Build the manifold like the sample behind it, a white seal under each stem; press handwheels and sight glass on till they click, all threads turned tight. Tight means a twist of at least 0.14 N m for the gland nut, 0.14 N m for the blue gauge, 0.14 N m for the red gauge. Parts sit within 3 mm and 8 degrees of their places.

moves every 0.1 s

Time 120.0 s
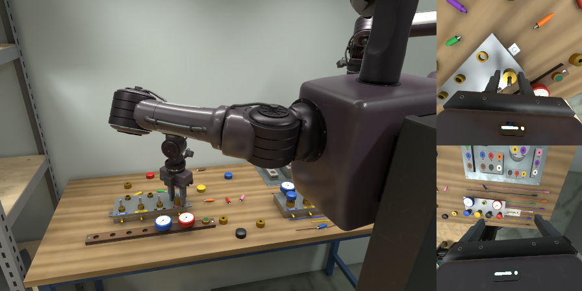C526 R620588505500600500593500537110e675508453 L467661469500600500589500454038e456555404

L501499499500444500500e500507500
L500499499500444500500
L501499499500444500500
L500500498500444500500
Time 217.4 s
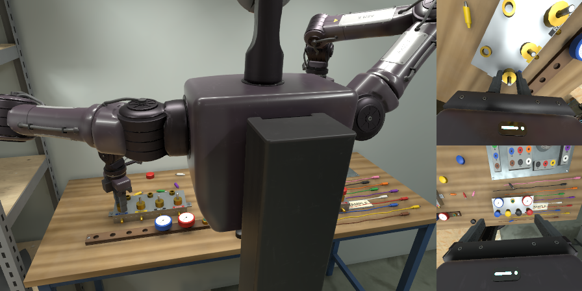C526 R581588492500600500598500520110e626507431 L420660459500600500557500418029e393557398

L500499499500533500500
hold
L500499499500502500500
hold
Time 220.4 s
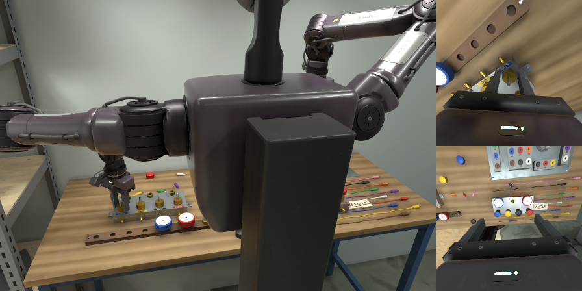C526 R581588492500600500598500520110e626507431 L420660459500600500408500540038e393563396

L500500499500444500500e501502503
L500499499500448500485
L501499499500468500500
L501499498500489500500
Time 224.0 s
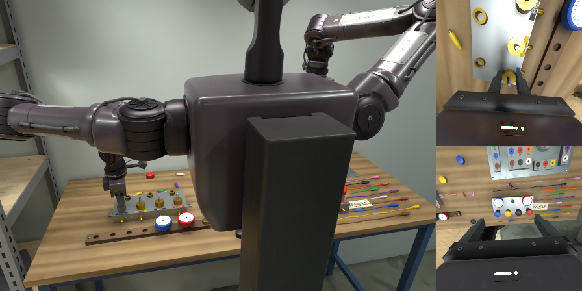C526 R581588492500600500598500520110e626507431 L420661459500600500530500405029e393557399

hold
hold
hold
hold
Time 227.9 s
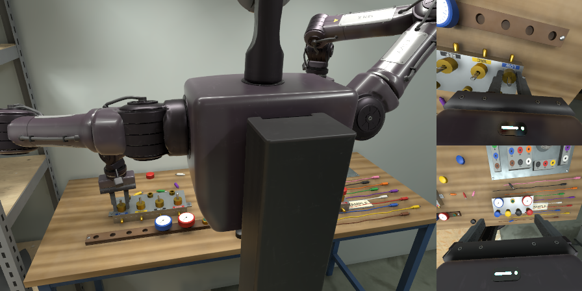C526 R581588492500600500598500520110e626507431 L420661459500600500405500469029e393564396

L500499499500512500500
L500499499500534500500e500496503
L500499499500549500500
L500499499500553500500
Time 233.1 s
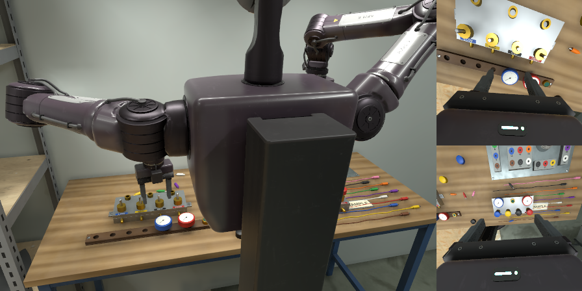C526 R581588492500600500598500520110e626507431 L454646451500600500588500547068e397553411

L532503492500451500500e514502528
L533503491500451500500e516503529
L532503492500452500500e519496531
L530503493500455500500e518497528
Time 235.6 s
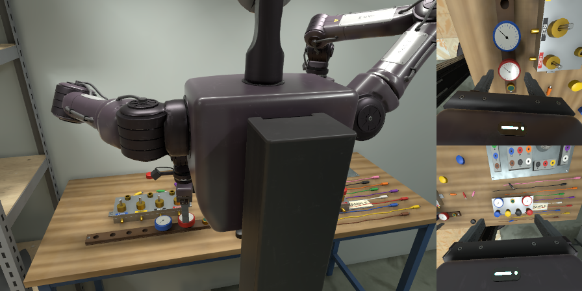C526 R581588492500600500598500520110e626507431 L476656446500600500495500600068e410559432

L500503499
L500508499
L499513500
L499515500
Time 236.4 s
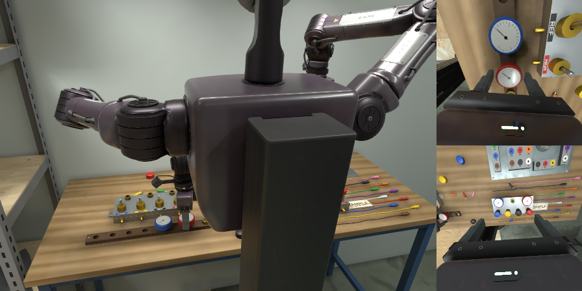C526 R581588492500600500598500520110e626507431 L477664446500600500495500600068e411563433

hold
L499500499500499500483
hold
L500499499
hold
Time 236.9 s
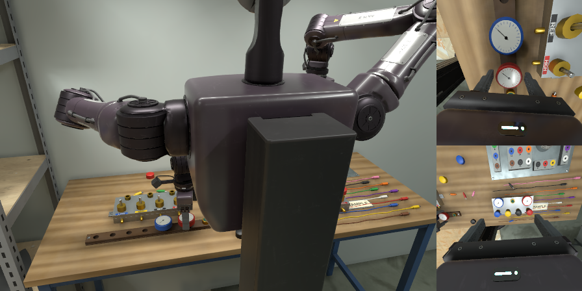C526 R581588492500600500598500520110e626507431 L476664446500600500494500600062e411563433

hold
hold
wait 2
L500492499
L499483499e498489499
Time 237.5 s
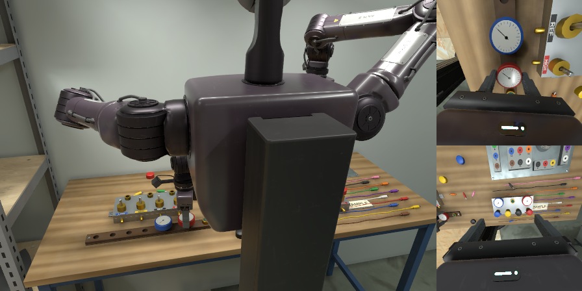C526 R581588492500600500598500520110e626507431 L477662446500600500495500600054e411563433

L499469499e496480498
L499458502e497474496
L495458515e498467496
L490465530e499468496
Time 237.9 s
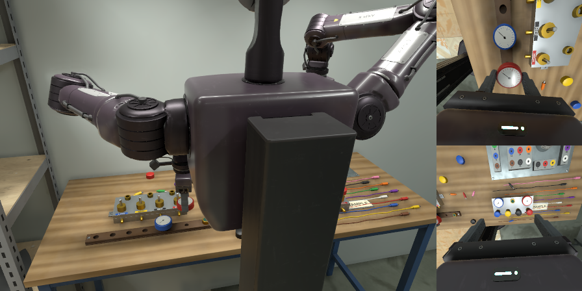C526 R581588492500600500598500520110e626507431 L475647449500600500495500600054e410551431

L485479544e504477500
L482491554e509482506
L481497556e511488509
L483499551e513496512
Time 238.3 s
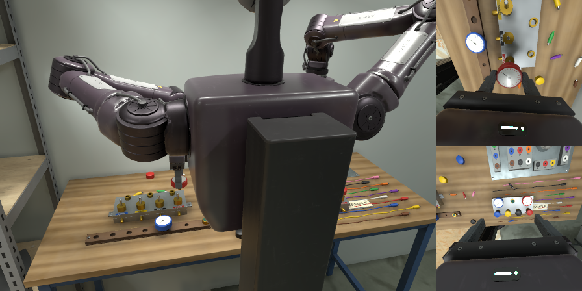C526 R581588492500600500598500520110e626507431 L468641472500600499495501600054e413543433

L487507538e511504512
L491515524e509509511
L495516510e505509507
L499512502e504507505
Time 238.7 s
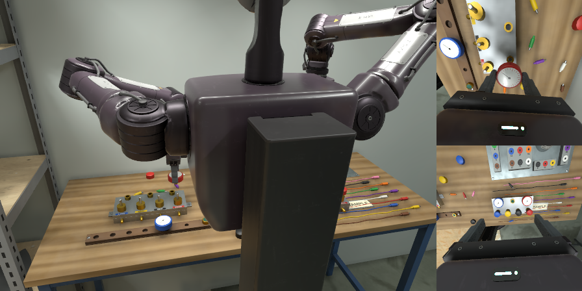C526 R581588492500600500598500520110e626507431 L464646484500600500495500600054e416545437

L500507499
hold
L500499498
hold
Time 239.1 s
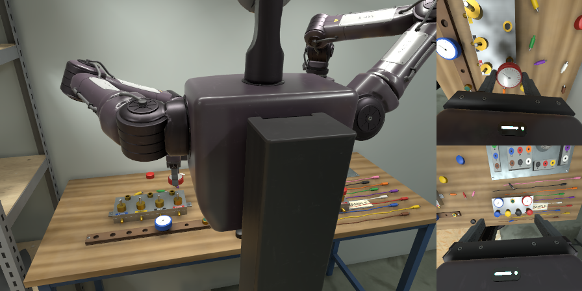C526 R581588492500600500598500520110e626507431 L464648484500600500495500600054e416546437

hold
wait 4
L496503499
L493506499501501500500
L490509498
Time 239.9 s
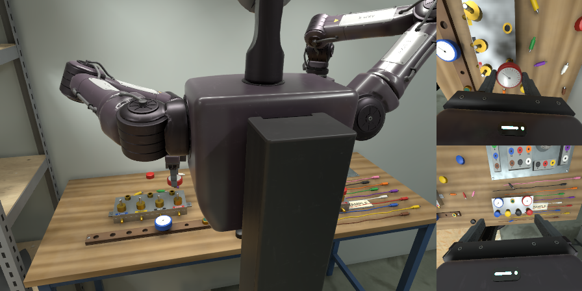C526 R581588492500600500598500520110e626507431 L463649484500600500495500600054e416547437

L489511498500500500500
L493509499
L498506499
L500505499
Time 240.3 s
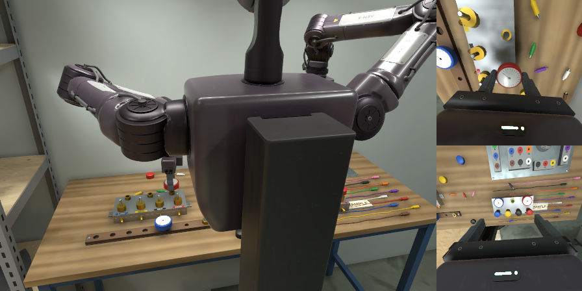C526 R581588492500600500598500520110e626507431 L460654484500600500495500600054e415549436

L500504499
L500502499
hold
hold
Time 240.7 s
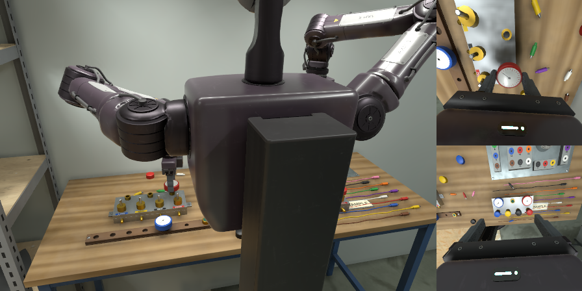C526 R581588492500600500598500520110e626507431 L460655484500600500495500600054e415550437

hold
L500500499500523500500
L500500499500546500500e506490504
L500500499500553500500
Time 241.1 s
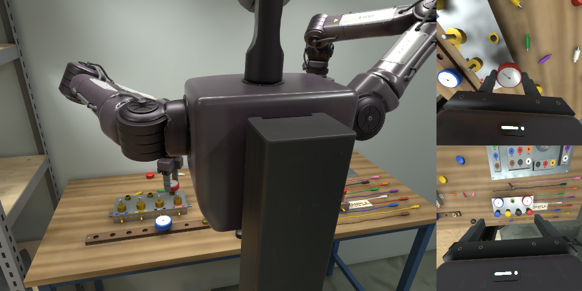C526 R581588492500600500598500520110e626507431 L460655484500600500539500592054e416547437

L500500499500554500500
L500500499500554500500e503496502
L500500499500554500500
L500500499500554500500e501501501
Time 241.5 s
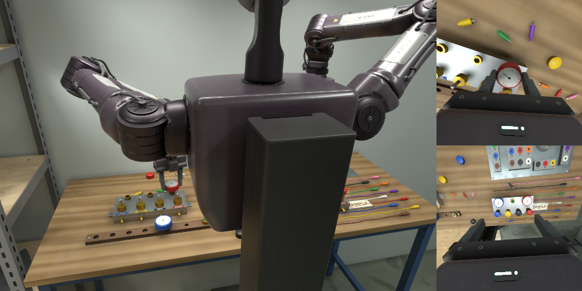C526 R581588492500600500598500520110e626507431 L460655484500600500594500534054e417544438

L500500499500554500500
L500500499500553500500e499502500
L500500499500554500500
L500500499500554500500e500503501
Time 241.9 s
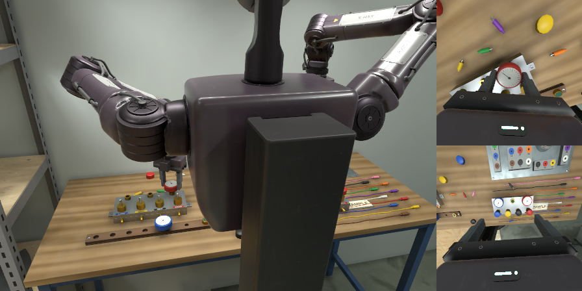C526 R581588492500600500598500520110e626507431 L460655484500600500589500454054e417544438

L500500499500554500500
L500500499500554500500e501501501
L500500499501554500500
L500500499501554500500e501502501
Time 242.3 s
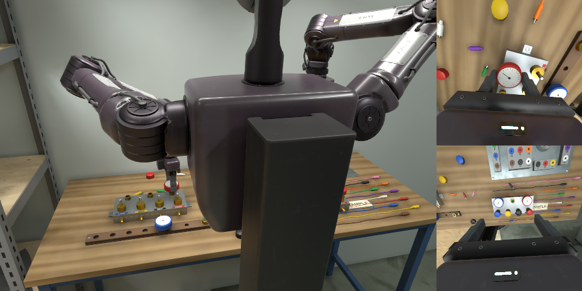C526 R581588492500600500598500520110e626507431 L460655484500600500526500404054e417544438

L500500499500550500500
L500500499500530500500
L500499499500510500500
hold
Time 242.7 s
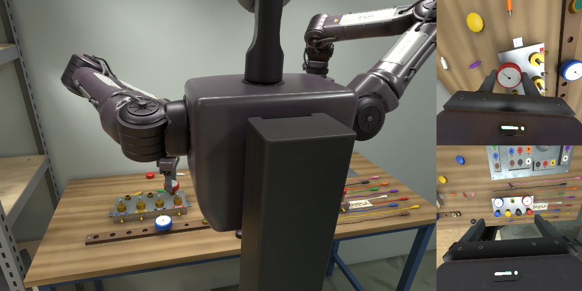C526 R581588492500600500598500520110e626507431 L460655484500600500489500401054e418543438

hold
L500500499500500500510
hold
hold
hold
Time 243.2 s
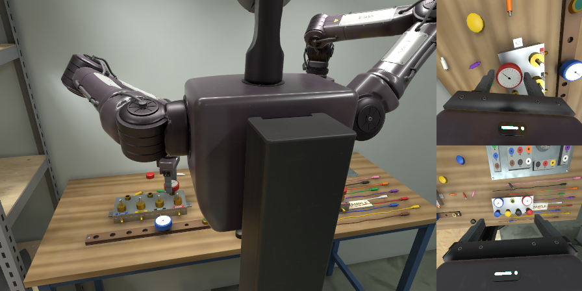C526 R581588492500600500598500520110e626507431 L460655484500600500489500401064e418543438

hold
hold
L499499498501487500500
L500499499500464500500
L500499499500448500500
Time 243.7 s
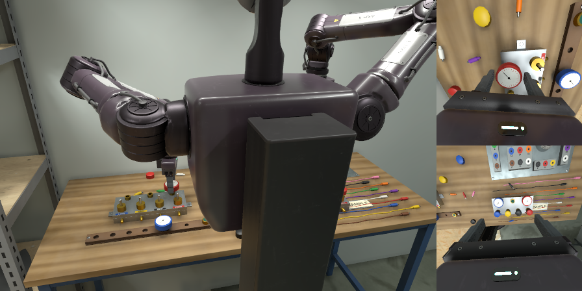C526 R581588492500600500598500520110e626507431 L460655484500600500515500401064e417545438

L499500499500444500500
L499500499500443500500
L500499499500443500500
L500499499500443500500e496510498
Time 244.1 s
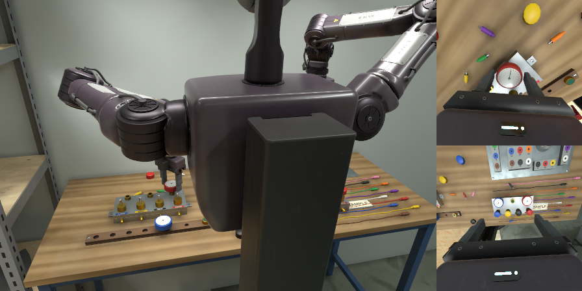C526 R581588492500600500598500520110e626507431 L460655484500600500585500447064e414551436

L499500499500443500500
L500500499500443500500
L500500498500443500500
L500499499500443500500e499509499
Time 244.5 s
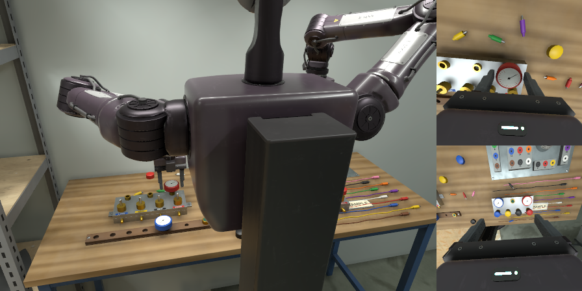C526 R581588492500600500598500520110e626507431 L460655484500600500595500531064e413557435

L500499499500443500500
L500499499500443500500
L500500499500443500500
L499500499500443500500e501503501
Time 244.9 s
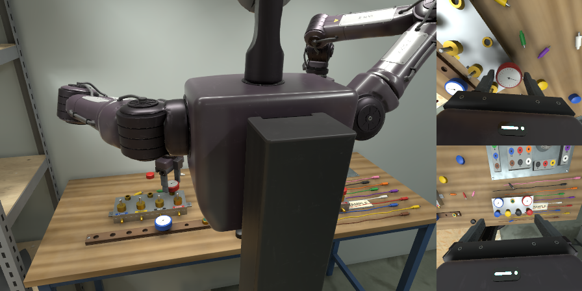C526 R581588492500600500598500520110e626507431 L460655484500600500537500593064e412561434

L500500499500443500500e501497501
L500499499500443500500
L500499499500443500500e502500502
L500499499500443500500e502499502
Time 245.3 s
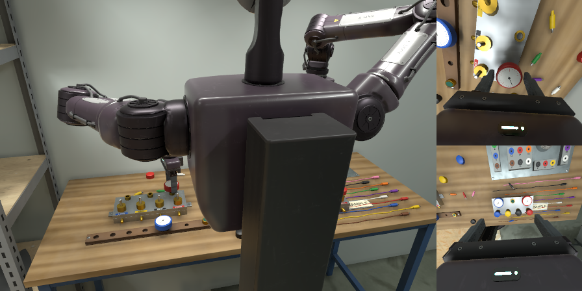C526 R581588492500600500598500520110e626507431 L460655484500600500452500588064e412561434

L500499499500444500500e501499501
L500500498500443500500e501499501
L500499499500443500500
L500499499500443499500e499507498
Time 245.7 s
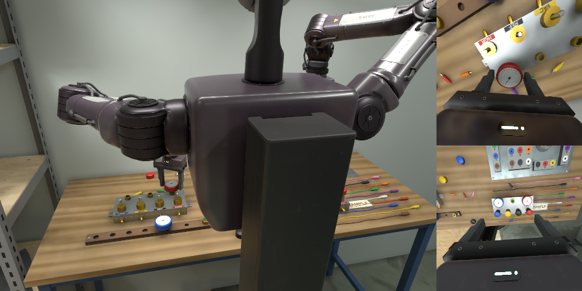C526 R581588492500600500598500520110e626507431 L460655484500600500402500521064e412561434

L499500499500443499500
L499500499500456500500
L500500498500479500500
L500499499
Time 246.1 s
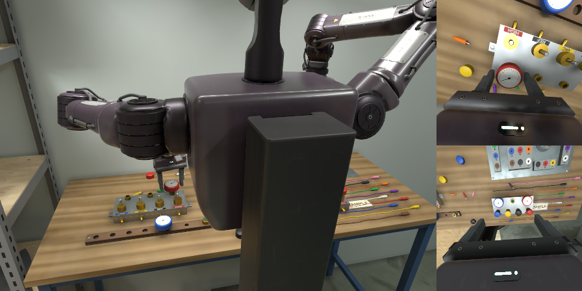C526 R581588492500600500598500520110e626507431 L460655484500600500408500460064e411564433

hold
hold
L500499499500500500487
hold
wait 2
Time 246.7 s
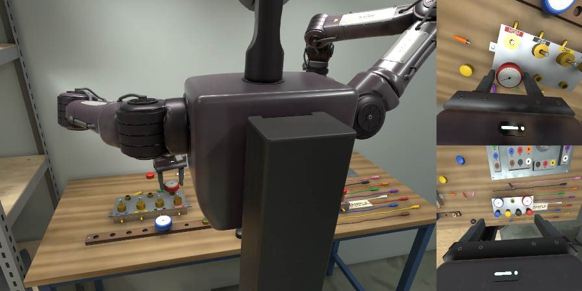C526 R581588492500600500598500520110e626507431 L460655484500600500409500459056e411564433

hold
hold
L500500499500513500500
L500500499500536500496e501492502
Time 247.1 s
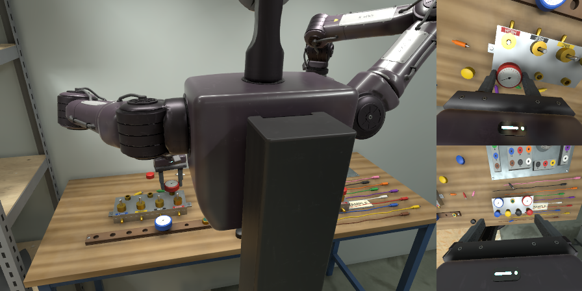C526 R581588492500600500598500520110e626507431 L460655484500600500403500474055e411564433

L500500499500552500500
L500500499500557500500
L500500499501557500500e502490503
L500500499501557500500
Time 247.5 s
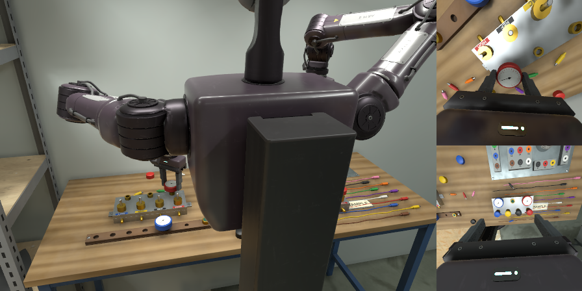C526 R581588492500600500598500520110e626507431 L460655484500600500418500557055e412559434

L500500499500557500500
L500500499500557500500
L500500499501557500500e504487504
L500500499501557500500
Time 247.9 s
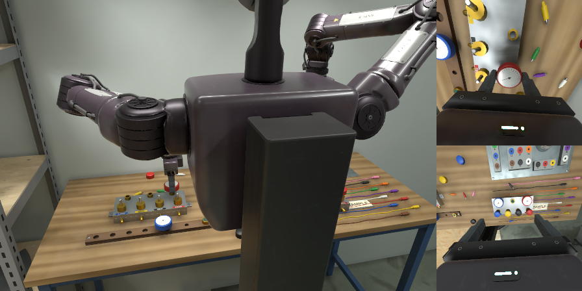C526 R581588492500600500598500520110e626507431 L460655484501600500490500600055e413555435

L499500499501557500500
L499500499501557500500
L500500499501557500500e506488504
L500500499501557500500
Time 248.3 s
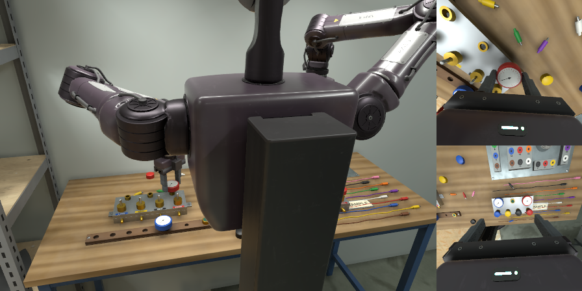C526 R581588492500600500598500520110e626507431 L460655484500600500570500571055e415550437

L500500499501557500500
L500500499501557500500
L500500499501557500500
L500500499501557500500e505495503
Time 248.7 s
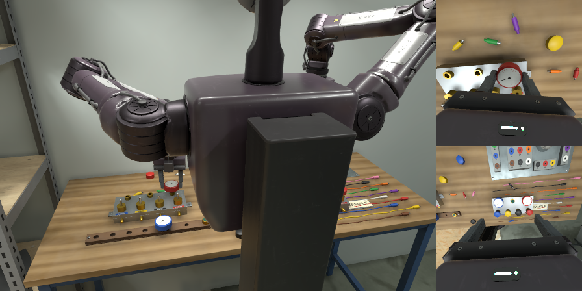C526 R581588492500600500598500520110e626507431 L460655484500600500600500492055e417545438

L500500499501557500500e501502501
L500500499500557500500
L500500499500557500500e499502500
L500500499500557500500
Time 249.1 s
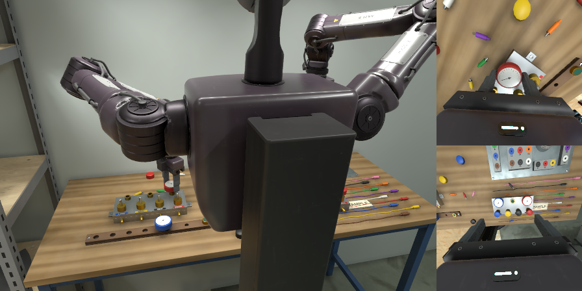C526 R581588492500600500598500520110e626507431 L460655484500600500558500419055e417545438

L500500499500557500500e500504501
L500500499500557500500
L500500499500544500500e502501502
L500500499500521500500
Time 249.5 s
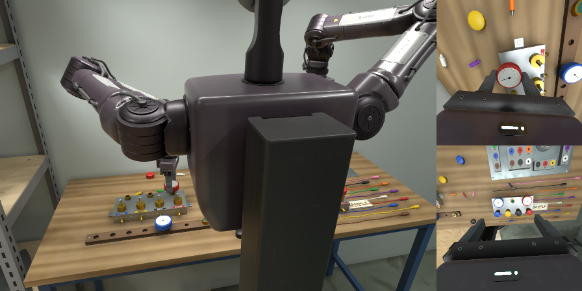C526 R581588492500600500598500520110e626507431 L460655484500600500490500400055e417545438

hold
hold
L500500499500500500510
L500500499500500500509
hold
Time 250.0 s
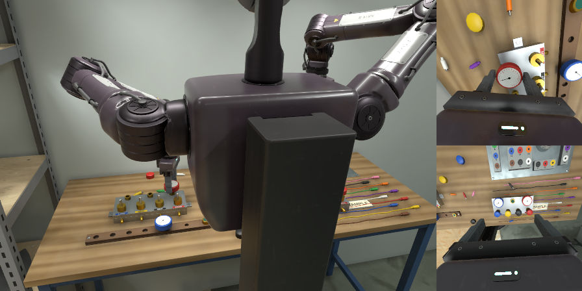C526 R581588492500600500598500520110e626507431 L460655484500600500489500401065e417545438

hold
L500499499500496500500
L500499499500476500500
L499499499500454500500
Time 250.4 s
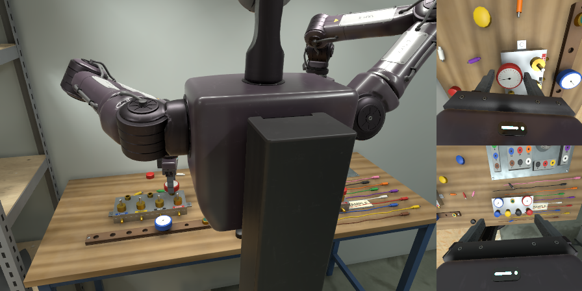C526 R581588492500600500598500520110e626507431 L460655484500600500515500401064e417546438

L499500498500445499500
L499500499501443500500
L499499499500443500500e498510499
L500499499500443500500
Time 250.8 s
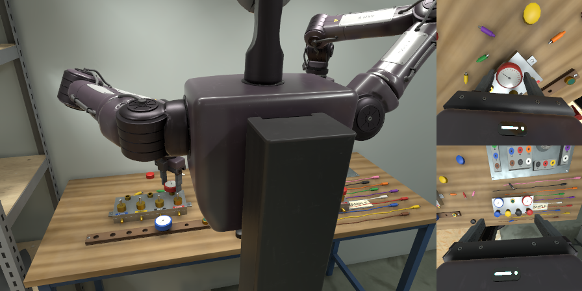C526 R581588492500600500598500520110e626507431 L460655484500600500585500447064e414551436

L500499499500443500500
L500499499500443500500
L499500499500443500500
Re498499504 L500500499500443500500e499509499
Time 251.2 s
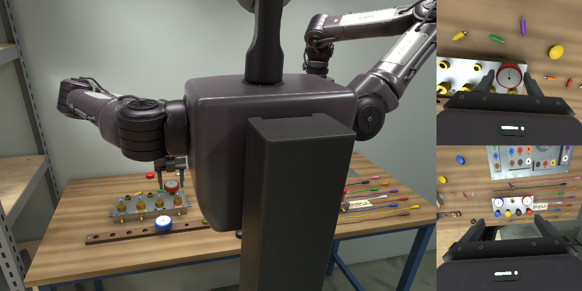C526 R581588492500600500598500520110e626507431 L460655484500600500595500531064e413557435

L500500499500443500500
L500499499500443500500
L500500498500443500500
L500500499500443500500e502502502
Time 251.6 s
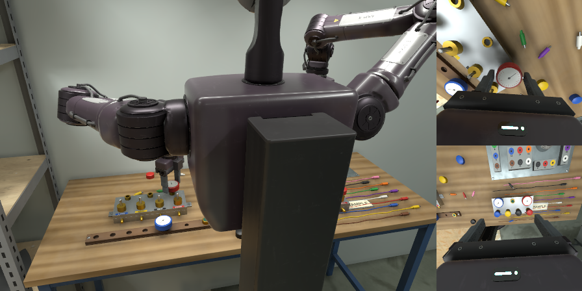C526 R581588492500600500598500520110e626507431 L460655484500600500537500593064e412561434

L499499499500443500500e501497501
L500499499500443500500
L500500499500443500500e501500501
L499500499500443500500
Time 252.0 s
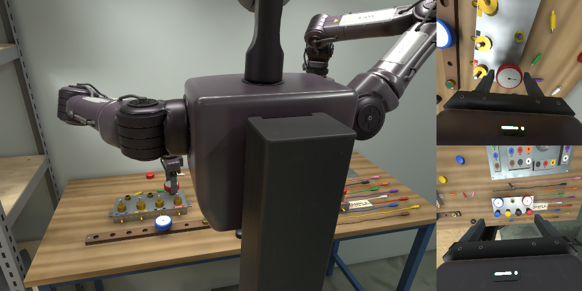C526 R581588492500600500598500520110e626507431 L460655484500600500453500588064e412561434

L500498499500444500500e501500501
L500499498500443500500e501497501
L500499499500443500500
L500500499500443499500e501500501
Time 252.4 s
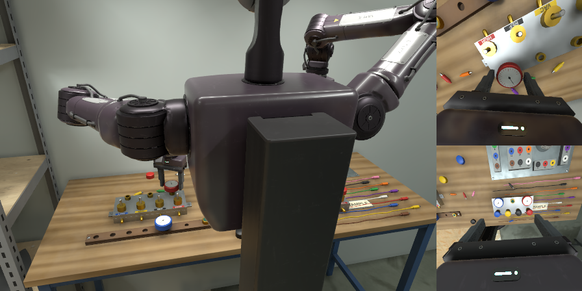C526 R581588492500600500598500520110e626507431 L460655484500600500402500521064e412562434

L499500499500443500500e501499501
L500499499500447500500
L500500499500467500500
hold
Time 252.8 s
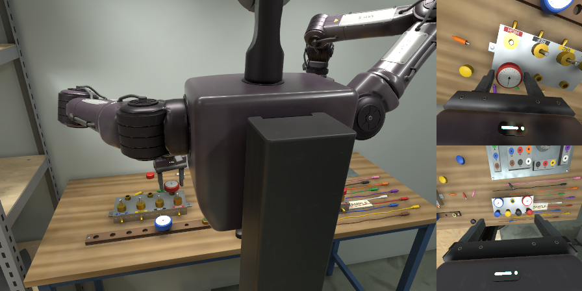C526 R581588492500600500598500520110e626507431 L460655484500600500408500460064e412563434

hold
hold
L500499498500500500487
hold
L500499499
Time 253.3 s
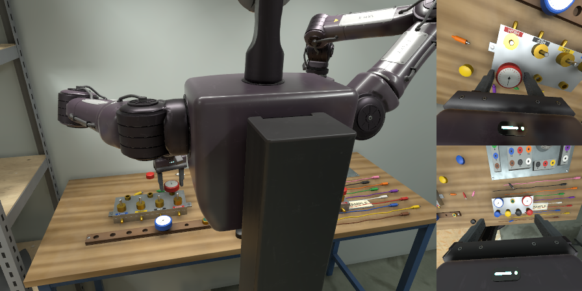C526 R581588492500600500598500520110e626507431 L460655484500600500408500460064e412563433

hold
hold
hold
L500499499500513500500e501496501
